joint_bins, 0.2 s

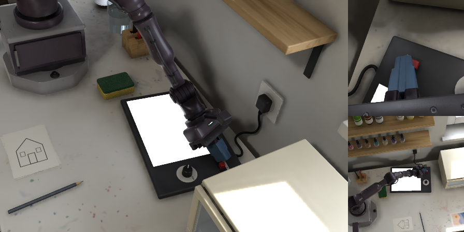R joints -20 69 12 82 -155 23 -30, 537 275 42, 71 29 -64, 37 -93 0, 0. Camera 1007 -190 781, -60 40 -70, 47 88 9

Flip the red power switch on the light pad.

128 129 128 126 128 126 128 0
